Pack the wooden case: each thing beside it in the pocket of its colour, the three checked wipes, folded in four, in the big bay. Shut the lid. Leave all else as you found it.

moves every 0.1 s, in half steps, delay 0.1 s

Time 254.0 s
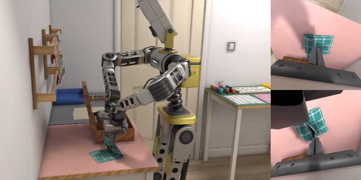C515 R461660606479597489408477470002e463572673 L472662588485596524405493469002e525574530

R471530482500502506500e512536487 L477526487503502497500
R474530484e511544491 L478526488503502497500
R478530488500502503500e512538490 L481526491503502497500
R481528491e512528490 L484526494503500497500
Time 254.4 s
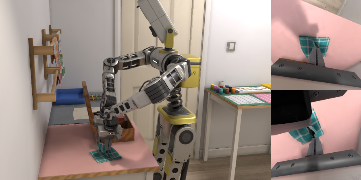C515 R455666602476597490408474470002e465580671 L467667585488596526405496470002e522577532

R485526492500502503500 L487524494503500497500
R490524493 L491520495
R493520496e508524497 L494516497500500497500
R494514497e506522503 L496512499500500497500
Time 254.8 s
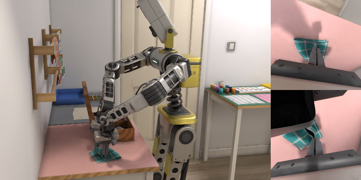C515 R452672600475596490408473471002e468585669 L464672584490595528405498470002e519580534

R496510499e504518504 L497508500
L499504499
R500502500
L500502500
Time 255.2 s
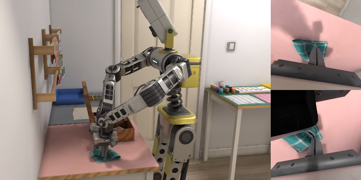C515 R451674600475596490408473472002e469588669 L464674583491596528405499470002e518580535

L500502500501500499500
L500500500
hold
hold
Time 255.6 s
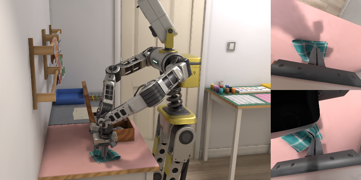C515 R451674600475596490408473472002e469588669 L464674583491595529405500470002e518581535

R496502502500500503500 L500502500499502499500
R490502502500500506500 L500504497
R490504502500502506500 L500504497499502501500
R489504503499502507500 L500504497499502501500
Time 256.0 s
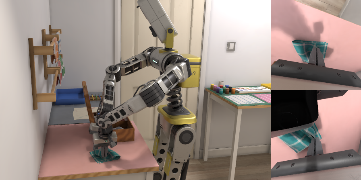C515 R449674600472595491409470472002e469588669 L464674583492596528404500471002e518581535

R492502503500502506500 L501504499500502500500
R494500503500502503500
hold
R497500500
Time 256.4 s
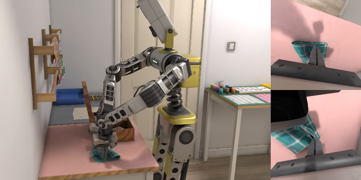C515 R448674601469595491409468473002e469588669 L464675583492596528404500472002e518581535

hold
hold
hold
R499500501501500501504 L500500497499500499510
R497500500500500503508 L497500497499500499508
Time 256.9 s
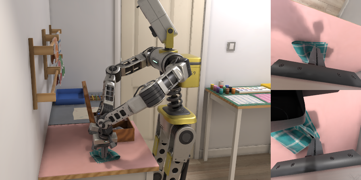C515 R448674601469595491409468473003e469588669 L464675583492596528404500472003e518581535

R496498499
R497498497499500501507 L496498499501500501508
R497496497 L494496497
R497496497501500501506 L493496496500500500505
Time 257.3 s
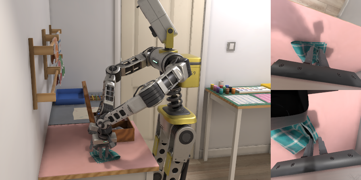C515 R447674600468594490410466473017e469588669 L463675582492596528404500472017e518581535

R497490497 L494492497
R497486497 L496486499499500499500
R499478499499502501500 L497478497
R501474499499502501503 L499472499499500499503
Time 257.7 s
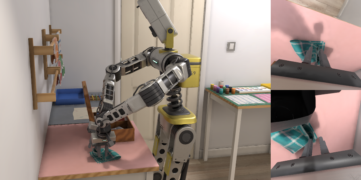C515 R447671600467594491410465474023e468586669 L462672582492596527404500472023e518580535

R501474499 L500474500
R501480499 L499480499
R499488499 L499490499
L500496500
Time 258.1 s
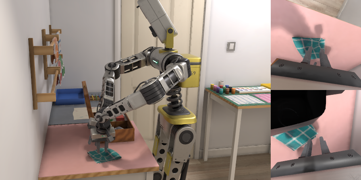C515 R447666600466594491410465474026e467583670 L462667582493596527404501472026e519578534

hold
hold
R501500499
hold
hold
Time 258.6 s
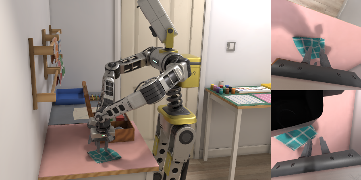C515 R447666599466594491410465474026e467583669 L462667582493596527404501472026e519578534

hold
R509498505501496496500 L509498502497498500500
R519496509500492492500 L517494508496494502500
R527494511501488487500 L525492512493490502500e505484494
